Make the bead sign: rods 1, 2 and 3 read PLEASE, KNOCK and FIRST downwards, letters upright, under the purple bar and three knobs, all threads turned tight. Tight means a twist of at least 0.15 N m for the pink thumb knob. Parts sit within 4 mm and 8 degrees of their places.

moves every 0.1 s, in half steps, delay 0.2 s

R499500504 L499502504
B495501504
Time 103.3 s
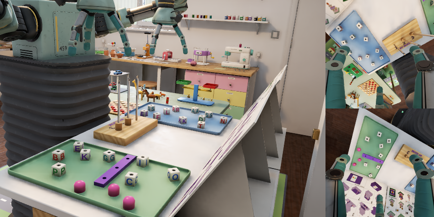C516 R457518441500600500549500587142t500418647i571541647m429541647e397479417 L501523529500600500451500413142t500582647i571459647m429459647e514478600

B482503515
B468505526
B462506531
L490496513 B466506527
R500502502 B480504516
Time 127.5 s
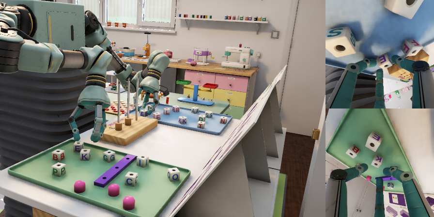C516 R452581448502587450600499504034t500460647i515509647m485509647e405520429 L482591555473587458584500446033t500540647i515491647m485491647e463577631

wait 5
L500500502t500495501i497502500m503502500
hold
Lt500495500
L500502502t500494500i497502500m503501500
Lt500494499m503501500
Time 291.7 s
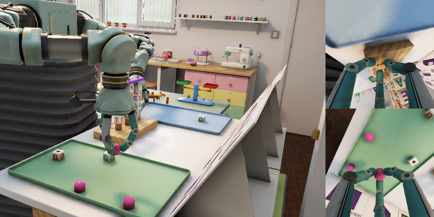C516 R474572417500600500520500598021t500482646i516509646m483509646e405513407 L475585532500579438600500500022t500519647i516490646m484491647e476531640

R487446589502360500500
R487446589502360500500
R489446589500360500500
R489446587500360500500
R489446589500360502500
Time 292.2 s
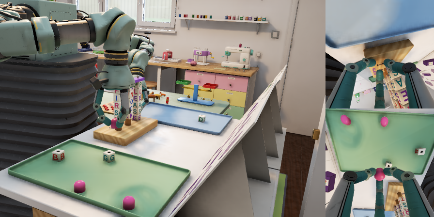C516 R472561434500600500431500573021t500482646i516509646m483509646e409512408 L475585532500579439600500500022t500519647i516490647m484491647e476531640

R488446587500360502500
R489446589500360500500
R487446589500360500500e538480518
R489446589500360500500e538468520 Le508498483
R487446589500360500500e539458522 Li502500501e508500483
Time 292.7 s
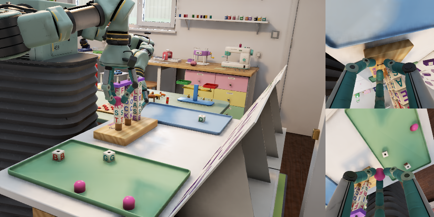C516 R470551451500600500401500486021t500482646i516509646m483509646e417509411 L475585532500579439600500500022t500519647i516490647m484491647e476531640

R487450589500360502500e539456524
R487452591500360502500
R488454595500362502500
R487458607500372500500
R486466615502390500500
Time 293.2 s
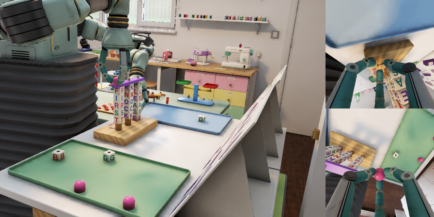C516 R468540468500600500455500411021t500482646i516509646m483509646e428501417 L475585532500579439600500500022t500519647i516491647m484491647e476531640

R486486601502426500500
R489502577
R493510546500484500500
hold
hold
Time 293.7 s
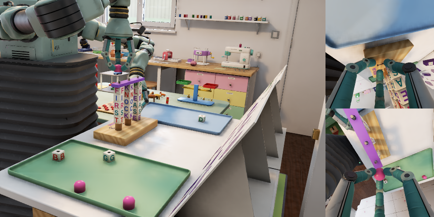C516 R465535487500600500521500402021t500482646i516509646m483509646e441498429 L475585532500579438600500500022t500519647i516490647m484491647e476531640

hold
Li503500500
hold
R499504504
R501514506
R503528508
R503536508
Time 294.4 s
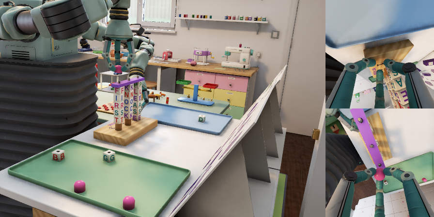C516 R465536490500600500523500403021t500482646i516509646m483509646e443499430 L475585532500579438600500500022t500519647i517491646m484491647e476531640

R503538508
R501532506 Li502500501
R499524504500502500500
R499516504500512500500
R500510502500524500500
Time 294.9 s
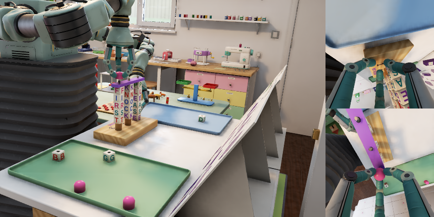C516 R466542491500600500523500403021t500482646i516509646m483509646e444504431 L475585532500579438600500500022t500519647i517491646m484491647e476531640

R500506502500536500500 Li502499501
R498506502500544500500
R497504504500550500500
R499502504500548500500
R499502504500536500500
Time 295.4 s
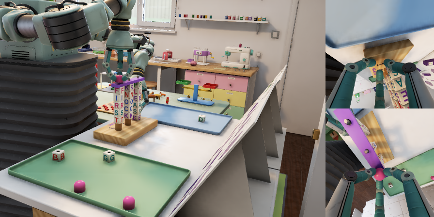C516 R466544491500600500507500400020t500482646i515509646m483510646e444504430 L475585532500579438600500500022t500519647i517491646m484491647e476531640

Re488506488
hold
Li502499502
hold
hold
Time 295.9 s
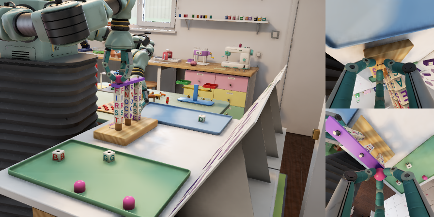C516 R466544491500600500485500401020t500482646i516509646m483510646e443503430 L475585532500579439600500500022t500519647i517491646m484491647e476531640

R497502504500544500500
R497502504500590500500 Li502499501
R498502502500628500500
R498502502500642500500 Li503499500
R498502502500648500500t500511495i486491493m516491492e474458482
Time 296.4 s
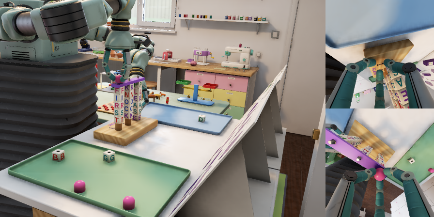C516 R466544491500600500459500409021t500482645i516509646m484510646e443501430 L475585532500579439600500500022t500519647i516491647m484491647e476531640

R498500502500648500500t500509496i489493494m513493493
R498500502500648500500 Li503498501
R498502502500648500500t500510495i486492493m515492492
R498502502500650500500t500511495m516491492
R498502502500650500500t500513494i483491491m517490490
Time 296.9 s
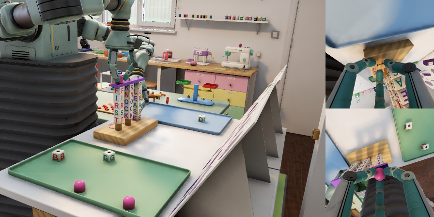C516 R466544491500600500401500484021t500482646i516509646m484510646e440491429 L475585532500579438600500500022t500519647i517491647m484491647e476531640

R498500502500650500500i482490491m518489490
R498500502500648500500
R498500502500648500500
R497502504498648500500
R497502504498650500500
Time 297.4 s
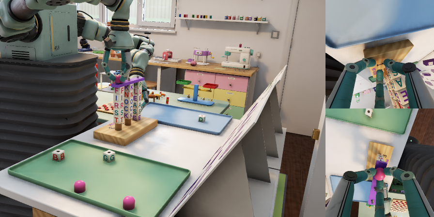C516 R465544491500600500435499576021t500482646i516509646m484510646e437480430 L475585532500579438600500500022t500519647i516490647m484491647e476531640

R497500504500650500500 Li503499501
R497500504500650500500
R497500504500648500500 Li503500501
R497502504500648500500
R499500504498648500500
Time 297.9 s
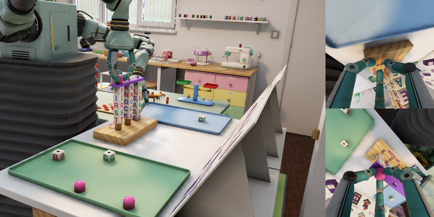C516 R465544491500600500530500596021t500482646i516509646m484509646e434469433 L475585532500579438600500500022t500519647i516490647m484491647e476531640

R499500504498648500500
R499500504498650500500e480458513
R499500504500650498500e483474506
R499500504500650498500e487490494
R499500504500648500500e490502486
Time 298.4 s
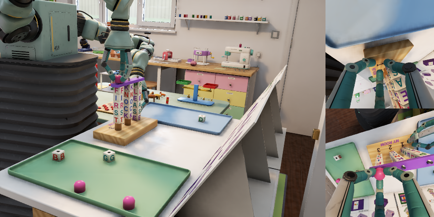C516 R465544491500600500597500526021t500482646i516508646m484509646e432458438 L475585532500579438600500500022t500519647i517490647m484491647e476531640

R499500504500648500500e492506487
R499500504500650500500e489498492
R499500504498650500500 Li502499501
R499500504498650500500
R500500502500642500500
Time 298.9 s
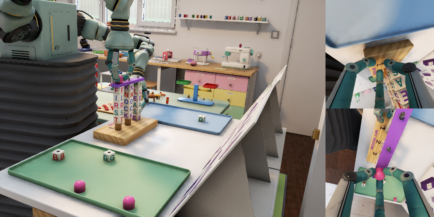C516 R465544491500600500580500440021t500482646i516508646m484509646e432456440 L475585532500579439600500500022t500519647i517491647m484491647e476531640

R500500502500604500500
R500500502500560500500i483491491
hold
hold
hold
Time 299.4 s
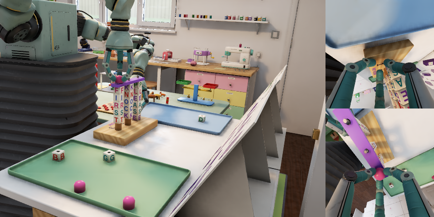C516 R466544491500600500507500400021t500482646i516509646m484509646e430448447 L475585532500579438600500500022t500519647i517491647m484491647e476531640

hold
Rt500510496i487493494m514492493
R497500504500496500500t500503499i495498498m505497498
Rt500499500i501500500m499500500
R497500504500486500500t500498500i502501500m498501500 Li502498501
R497502504500448500500t500497500i503501500m498502500
R497502504500402500500t500496500i503502500m497502500
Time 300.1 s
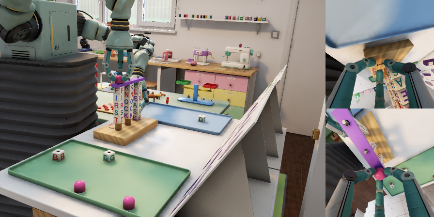C516 R466544491500600500507500400024t500480646i517510647m482510647e430447447 L475585532500579439600500500022t500519647i517491647m484491647e476531640

R497502504500366500500t500496500i505503500m497502500
R497502504500348500500t500497500m497502500e507576434
R498502502500342500500t500498500
R500502502500340500500
R500502502500340500500
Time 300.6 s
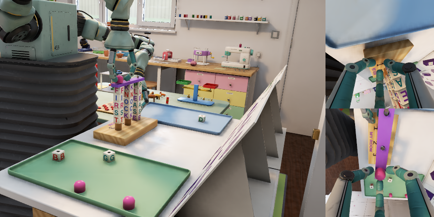C516 R465544491500600500563500423033t500476646i522512647m479512647e431455441 L475585532500579439600500500022t500519647i516490647m484491647e476531640

R500500502500340500500 Li502499501
R497500504500340500500
R497500504500340500500
R497502504500340500500
R500502502500340500500 Li502500501
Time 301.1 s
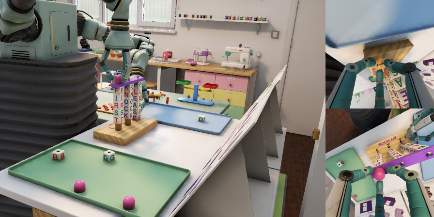C516 R465544491500600500595500531036t500475646i523513647m478513647e435467434 L475585532500579438600500500022t500519647i516490647m484491647e476531640

R500502502500340500500
R500502502500340500500
R497502504500340500500e502570474
R497502504500340500500
R500502502500340500500
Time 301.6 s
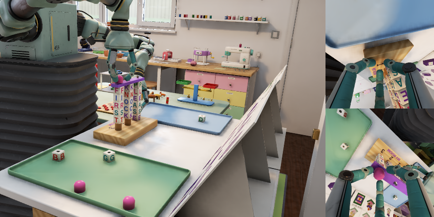C516 R465544491500600500517500599036t500475646i523513647m478513647e437478430 L475585532500579438600500500022t500519647i516490647m484491647e476531640

R500500502500340500500
R500500502500340500500
R497502504500340500500 Li503500501
R497502504500340500500e503570490
R497502504500340500500
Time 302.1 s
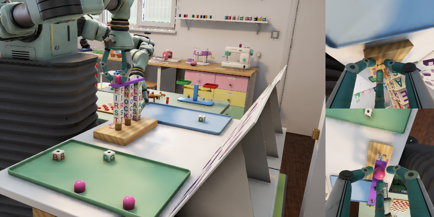C516 R465544491500600500428500569036t500475646i523513647m478513647e440490429 L475585532500579439600500500022t500519647i516490647m484491647e476531640

R499502504500340500500
R499502504500348500500
R499502504500390500500
R500500502500436498500 Li503500500
hold
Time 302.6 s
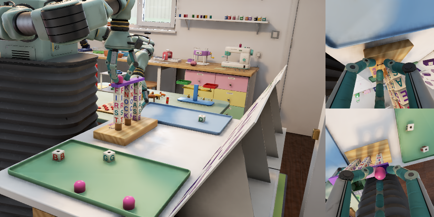C516 R465544491500600500408500460036t500475646i523513647m478513647e443501430 L475585532500579438600500500022t500519647i516490647m484491647e476531640

hold
hold
hold
R497502504500502500500t500504500i496498500m504497500
R497502504500504500500i495497500m505497500
R497502504500506500500t500504500e486494488 Li502499501
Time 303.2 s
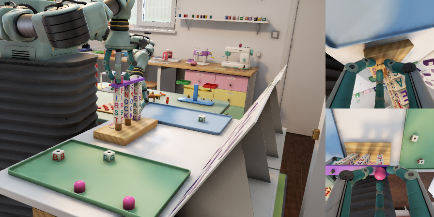C516 R465544491500600500418500443036t500475646i523513647m478513647e443504430 L475585532500579438600500500022t500519647i517491646m484491647e476531640

R499500504500514500500t500504501i495497500m505497500
R499500504500550500500t500504501i496498500 Li502499502
R499500504500592500500t500503498i494497497m505497497
R497502504500626500500t500508495i486493493m512493493
R498502502500644500500t500510494i483491491m515491491
